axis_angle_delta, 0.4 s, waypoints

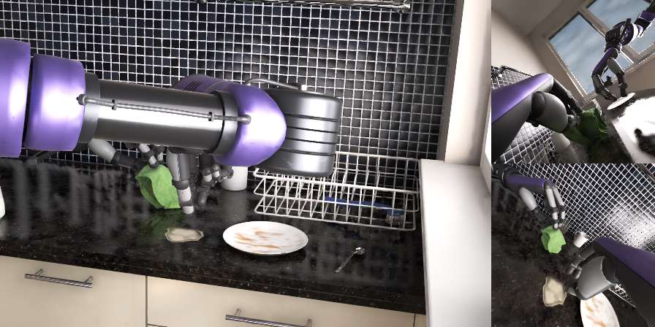R 699 184 81, 13 14 -98, 70 69 19, 22, tips 26 58 218, 41 106 219, 11 106 219, -17 70 116, -38 68 104. L 702 429 115, 60 -60 -53, -38 38 -85, 0, tips 25 -68 218, 43 -90 220, 10 -94 221, -18 -75 98, -39 -74 89. Camera -12 -1170 614, 52 81 -27, 85 -53 4

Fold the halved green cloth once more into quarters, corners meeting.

right position: 0.0 0.0 -0.1; gripper: 2.2; thumb: 0.0 0.0 0.0; index: 0.0 -0.1 0.0; middle: 0.0 0.0 0.0; ring: 0.0 0.0 0.0; little: 0.1 0.0 -0.1
left position: -0.9 0.8 -0.7; rotation: 0.12 0.91 -0.40 0.2; thumb: 0.4 -2.3 -0.8; index: -0.4 1.2 -0.4; middle: -0.1 1.3 -0.6; ring: 0.0 -0.1 -0.1; little: 0.1 0.1 0.0
